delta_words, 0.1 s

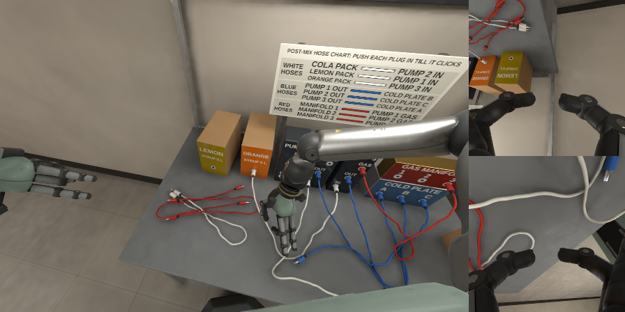R 118 631 253, -26 91 -31, 46 -16 -88, 25, tips 0 -23 129, 23 97 134, 0 20 131, -23 103 129. L -439 406 307, 32 75 59, -88 1 47, 26, tips 0 23 129, 23 -102 129, 0 -21 130, -23 -103 129. Base. Camera 737, 0 74 67, 100 0 0

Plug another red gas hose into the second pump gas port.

R left 19 down 10 away 20 tipaway 2 cw 9 tipright 2 open 1t500500500i500505496m500500500r500500501 L right 0 tipaway 0 open 1t500500500i500500500m500500500r500501500 B500500500
